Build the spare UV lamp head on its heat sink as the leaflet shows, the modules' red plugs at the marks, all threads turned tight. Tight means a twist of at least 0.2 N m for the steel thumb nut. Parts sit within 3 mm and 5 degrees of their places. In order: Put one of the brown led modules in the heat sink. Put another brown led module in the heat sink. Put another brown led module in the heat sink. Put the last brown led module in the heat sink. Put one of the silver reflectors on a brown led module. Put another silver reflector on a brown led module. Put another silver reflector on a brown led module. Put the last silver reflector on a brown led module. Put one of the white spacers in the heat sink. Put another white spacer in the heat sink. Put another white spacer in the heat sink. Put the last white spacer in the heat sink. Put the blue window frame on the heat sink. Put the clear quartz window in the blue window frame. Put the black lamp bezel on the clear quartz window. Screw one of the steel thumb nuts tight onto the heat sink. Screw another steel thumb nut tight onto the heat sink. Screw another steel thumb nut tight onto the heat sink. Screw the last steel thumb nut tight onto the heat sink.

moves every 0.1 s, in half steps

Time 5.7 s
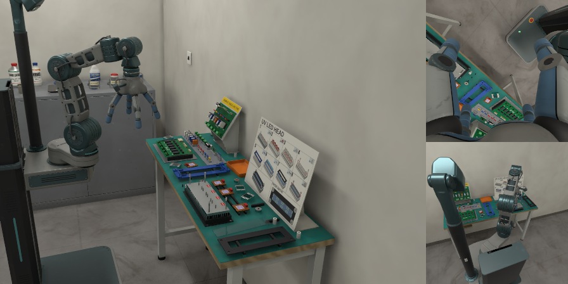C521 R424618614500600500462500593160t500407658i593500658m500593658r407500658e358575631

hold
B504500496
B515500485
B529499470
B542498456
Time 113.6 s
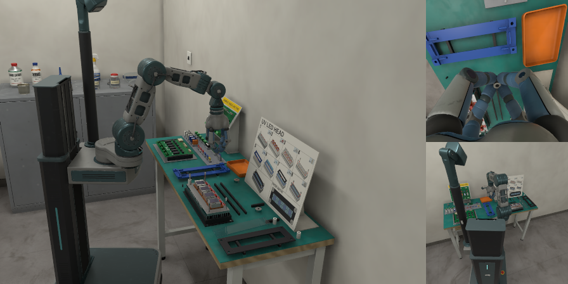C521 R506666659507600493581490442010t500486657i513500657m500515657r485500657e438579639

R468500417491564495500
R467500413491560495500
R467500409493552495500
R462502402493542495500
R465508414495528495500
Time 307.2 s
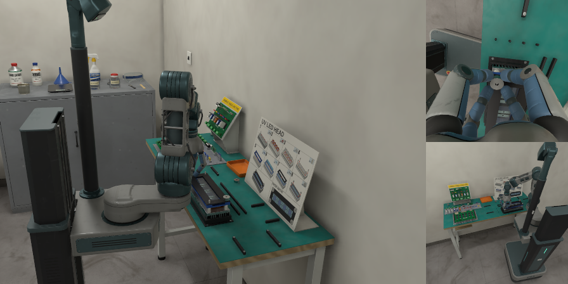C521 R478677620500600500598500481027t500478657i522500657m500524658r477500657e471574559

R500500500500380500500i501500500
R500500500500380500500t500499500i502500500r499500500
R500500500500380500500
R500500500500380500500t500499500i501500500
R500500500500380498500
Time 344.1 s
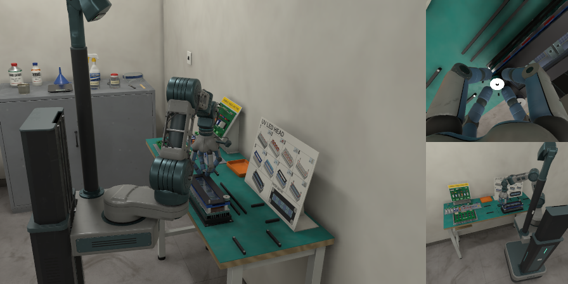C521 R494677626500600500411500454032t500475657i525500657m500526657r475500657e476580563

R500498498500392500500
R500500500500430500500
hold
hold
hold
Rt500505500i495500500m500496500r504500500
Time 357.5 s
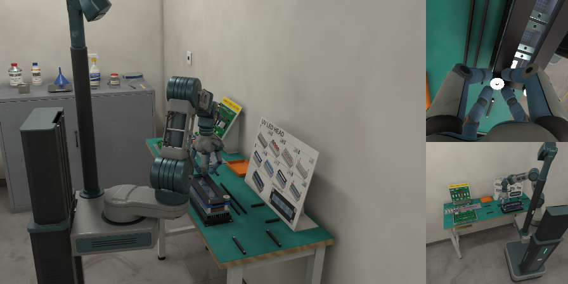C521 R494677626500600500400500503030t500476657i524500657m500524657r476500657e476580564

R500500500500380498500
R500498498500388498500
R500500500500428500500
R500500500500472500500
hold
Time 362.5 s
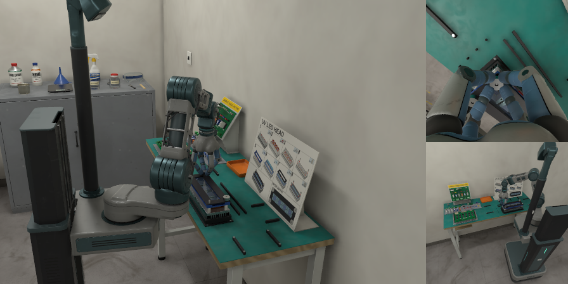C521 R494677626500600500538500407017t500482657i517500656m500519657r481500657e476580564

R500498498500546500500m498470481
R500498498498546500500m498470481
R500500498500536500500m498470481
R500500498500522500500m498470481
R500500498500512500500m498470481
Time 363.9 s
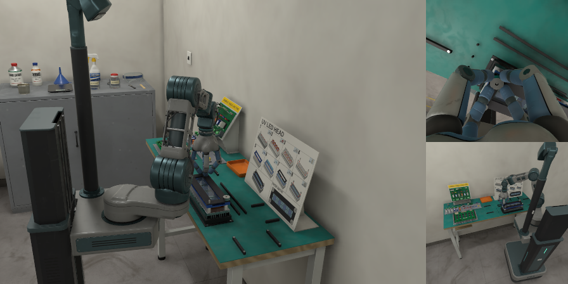C521 R494677626500600500507500400023t500479658i521500657m500521657r478500657e476579564

Rt500491500i509500500m500509500r491500500
Rm500507500r493500500
Rt500496500i505500500m500504500r496500500
hold
R500498500
hold
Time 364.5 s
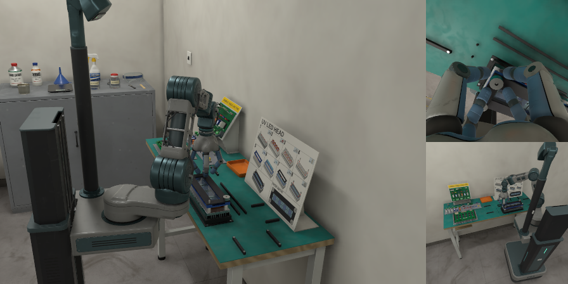C521 R494677626500600500507500400038t500471658i528500657m500528657r471500657e476579564

hold
R500498500
R500490500
R500480500
R500464500
R500450500
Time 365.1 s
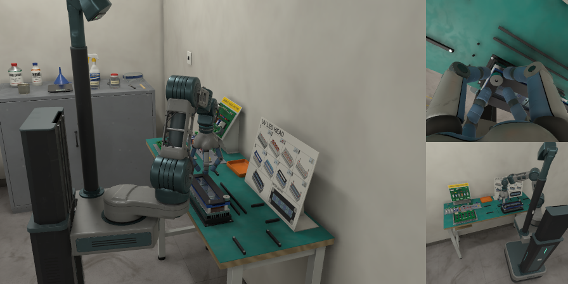C521 R494673626500600500507500400038t500471658i528500657m500528657r471500657e476578562

R500450500
R500462500
R500480500
hold
hold
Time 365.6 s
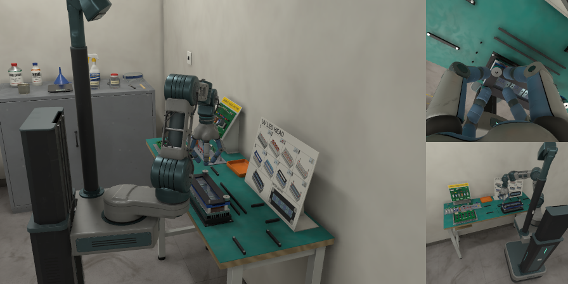C521 R494665626500600500507500400038t500471658i528500657m500528657r471500657e475577559

R500500500
hold
B500500501
B499500506
B499500513
B498500521
B498500527
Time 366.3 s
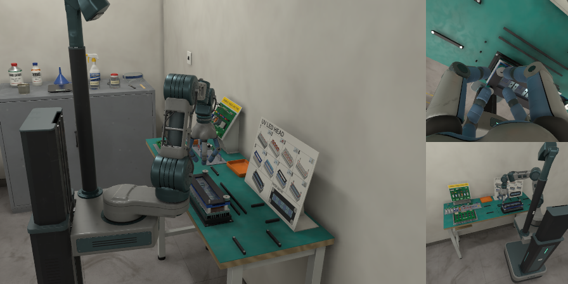C521 R491664628500600500510500401038t500471658i528500657m500528657r471500657e474577562

R498500500 B497500533
B497500539
B496500545
R498500500 B495500551
B495500556
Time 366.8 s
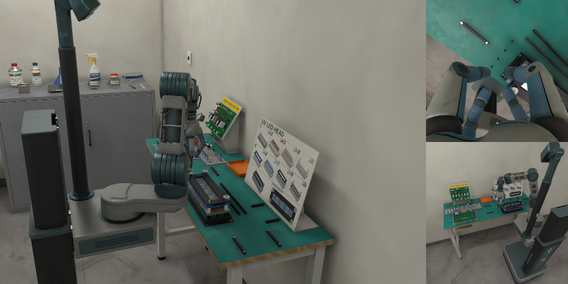C521 R474665639500600500526500403038t500471658i528500657m500528657r471500657e468577570

B495500561
R500500502 B494500565
B494500569
B494500573
B493499577
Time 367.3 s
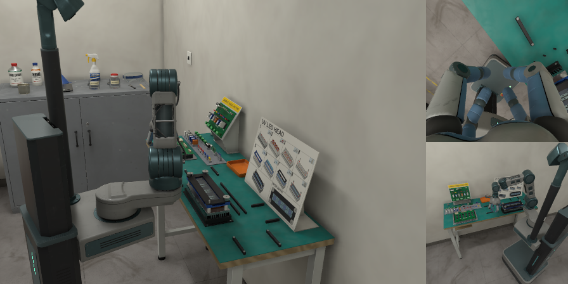C521 R444665650500600500549500413038t500471658i528500657m500528657r471500657e456577582

B493499580
B493499581
B493499582
B492499584
B492499585
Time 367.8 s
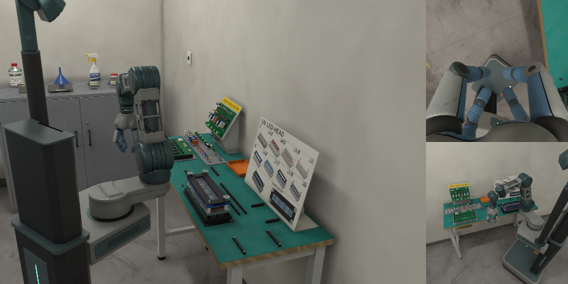C521 R406665653500600500573500432038t500471658i528500657m500528657r471500657e438577592

B493499584
B493499583
B493499582
B493499581
B493499578
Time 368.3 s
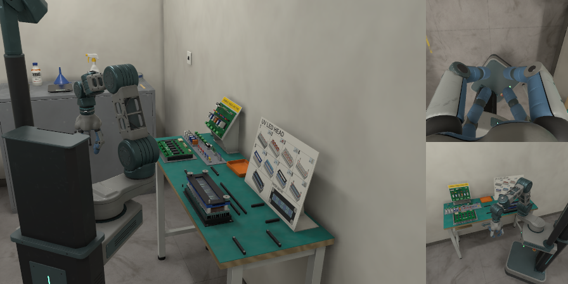C521 R367665643500600500591500459038t500471658i528500657m500528657r471500657e417577596

B493499575
B494499571
B494499568
B494499564
B495500559
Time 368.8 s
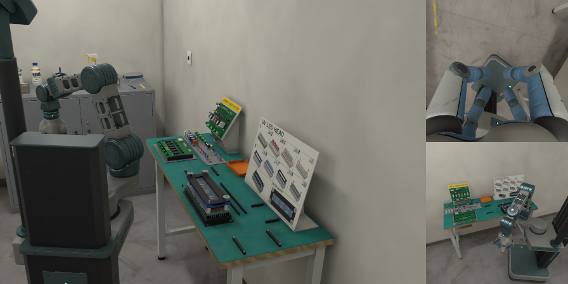C521 R339665626500600500599500485038t500471658i528500657m500528657r471500657e399577593

B496500554
R502500502 B496500549
B496500544
B497500537
B497500531
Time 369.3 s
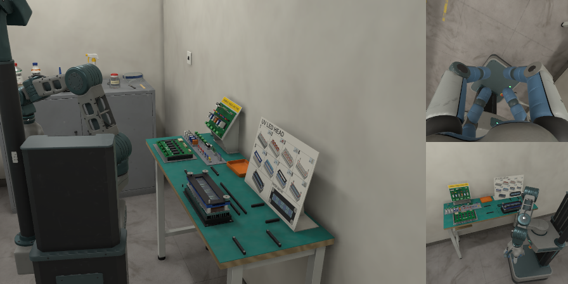C521 R323664611500600500600500502038t500471658i528500657m500528657r471500657e388577589

B498500525
B499500518
R502500502 B499500511
B500500505
B503500501
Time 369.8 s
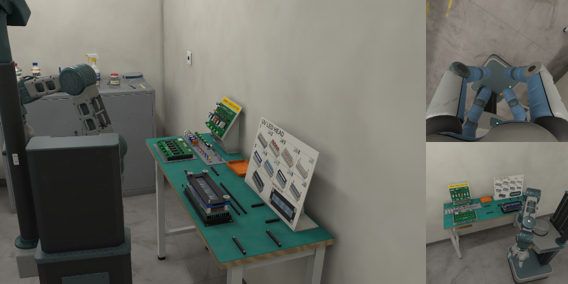C521 R318664605500600500600500509038t500471658i528500657m500528657r471500657e384577587

B510500500
B518500500
B527500500
B534500501
B541500501
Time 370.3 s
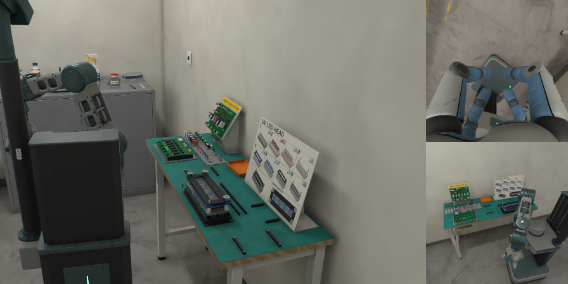C521 R316664616500600501600500508038t500471658i528500657m500528657r471500657e382577599

B547500501
B553500501
B558500501
B562500500
B565500500
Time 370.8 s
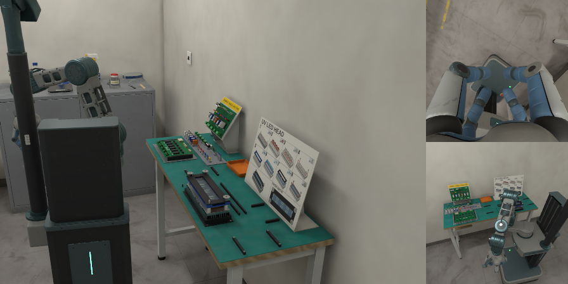C521 R309664645500600500600500508038t500471658i528500657m500528657r471500657e375577628

B568500500
B570500500
B571500500
B570500500
B569500500
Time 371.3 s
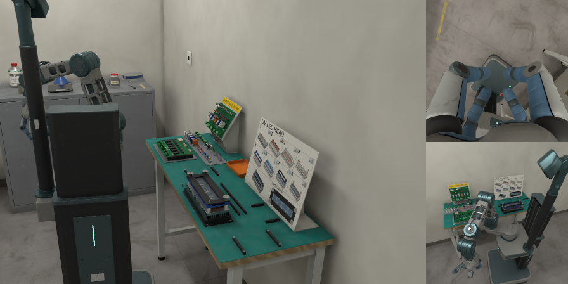C521 R300665683500600500600500508038t500471658i528500657m500528657r471500657e367577665

B567500500
B564500500
R500500500 B560500500
B555500500
B550500500
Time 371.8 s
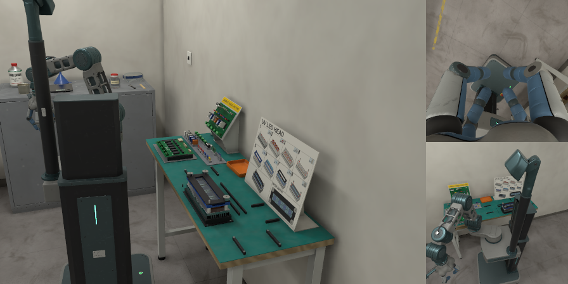C521 R293665716500600500600500508038t500471658i528500657m500528657r471500657e359577698

B544500500
B537500500
B530500500
B522500500
B515500500
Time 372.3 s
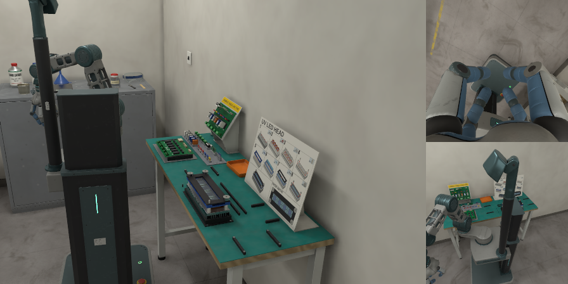C521 R288665735500600500600500509038t500471658i528500657m500528657r471500657e355577717

hold
B501500497
B500500491
B501500483
B502500475
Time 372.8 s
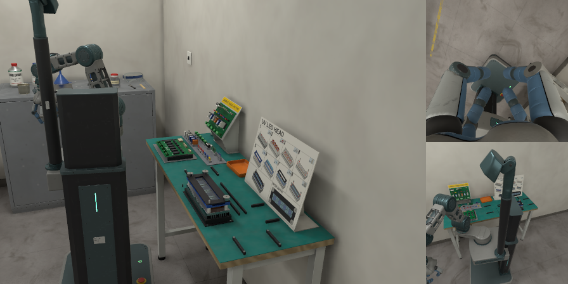C521 R290665738500600500600500506038t500471658i528500657m500528657r471500657e356577719

B503500468
B503500462
R502500502 B503500456
B504500450
B505500444
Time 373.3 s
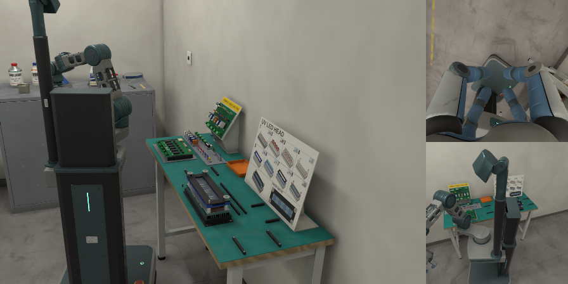C521 R303664752500600500600500491038t500471658i528500657m500528657r471500657e365577723

R500500502 B506500439
B506500435
B506500431
B506500427
B506500423
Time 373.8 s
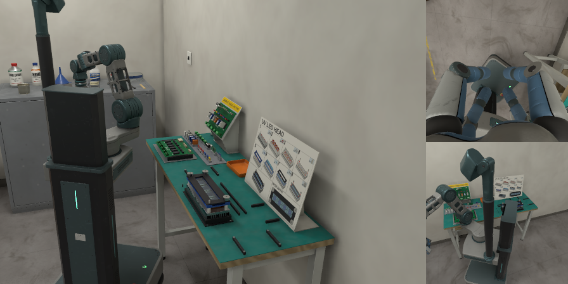C521 R329665770500600500594500466038t500471658i528500657m500528657r471500657e382577726

B507499420
R502500500 B507499418
B507499417
B507499416
B507499416
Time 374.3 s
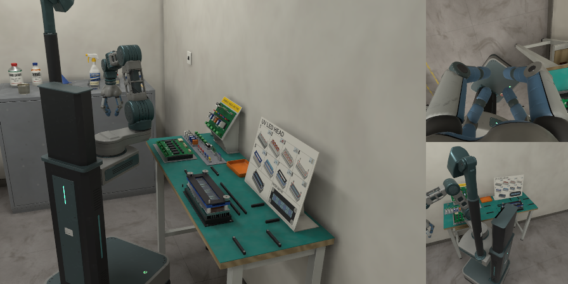C521 R366665782500600500579500439038t500471658i528500657m500528657r471500657e402577724

B507499417
B507499419
B507499420
B507499423
B507499426
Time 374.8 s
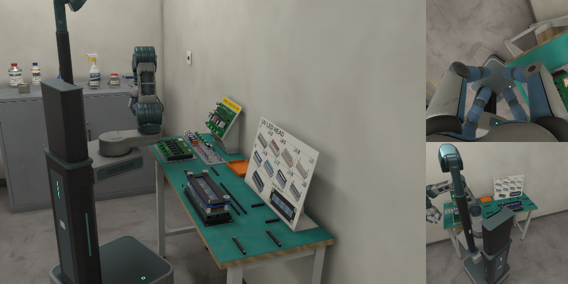C521 R404665783500600500557500418038t500471658i528500657m500528657r471500657e421577716

B506500430
B505500434
B505500439
B505500444
B504500449
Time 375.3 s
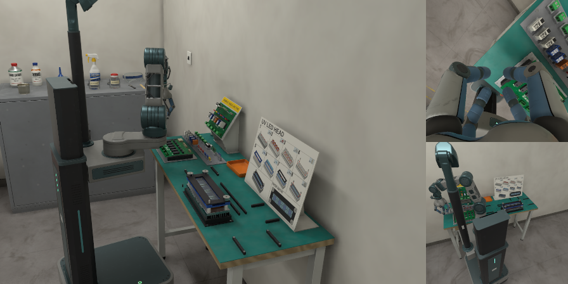C521 R433665774500600500535500406038t500471658i528500657m500528657r471500657e434577706

R498498500 B504500455
B503500462
B503500469
R498500500 B502500476
B501500483
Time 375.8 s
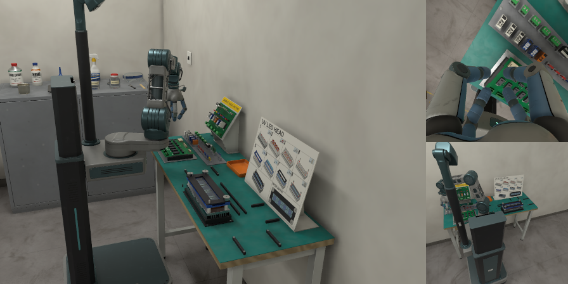C521 R448664767500600500522500402038t500471658i528500657m500528657r471500657e440577699

R498500502 B501500490
hold
hold
hold
R508502519500494500500t500497500i503500500m500503500r497500500
